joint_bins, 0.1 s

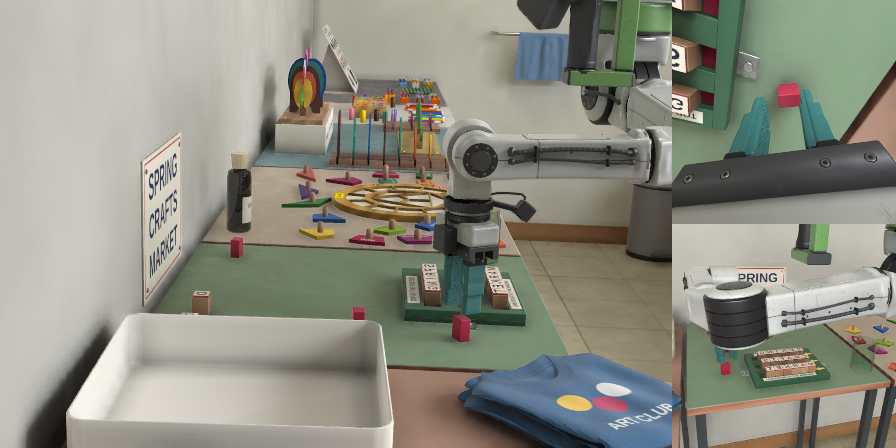R joints -103 85 93 102 -84 -88 -26, 613 347 56, 0 0 -100, -45 89 0, 35. Torso joints 326. Base. Camera 769 1767 508, 2 -97 -24, -100 -3 3

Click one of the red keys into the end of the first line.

128 127 127 127 129 127 132 94 129 128 128 128
